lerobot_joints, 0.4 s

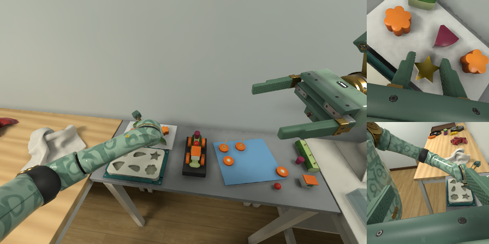R joints 46 50 -22 119 -73 82 -69, 367 -124 399, -15 97 -20, 99 15 1, 110. L joints 45 28 -60 92 41 -101 -67, 563 218 41, 56 29 -77, 48 -88 2, 39. Torso joints 390. Base. Camera 130 9 580, 71 8 -70, 11 -99 0
{"right_j1.pos": 45.7, "right_j2.pos": 50.0, "right_j3.pos": -21.5, "right_j4.pos": 118.6, "right_j5.pos": -72.7, "right_j6.pos": 81.9, "right_j7.pos": -68.6, "right_grip.pos": 100, "left_j1.pos": 45.4, "left_j2.pos": 28.4, "left_j3.pos": -60.1, "left_j4.pos": 91.7, "left_j5.pos": 41.0, "left_j6.pos": -101.1, "left_j7.pos": -67.5, "left_grip.pos": 35, "t1.pos": 390.3, "forward.pos": 0.0, "left.pos": 0.0, "turn_left.pos": 0.0}

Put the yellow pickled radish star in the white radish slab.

{"right_j1.pos": 45.7, "right_j2.pos": 50.0, "right_j3.pos": -21.5, "right_j4.pos": 118.6, "right_j5.pos": -72.7, "right_j6.pos": 81.9, "right_j7.pos": -68.6, "right_grip.pos": 100, "left_j1.pos": 44.7, "left_j2.pos": 35.3, "left_j3.pos": -60.0, "left_j4.pos": 109.6, "left_j5.pos": 47.2, "left_j6.pos": -104.7, "left_j7.pos": -74.3, "left_grip.pos": 26, "t1.pos": 390.4, "forward.pos": 0.1, "left.pos": 0.1, "turn_left.pos": 0.0}
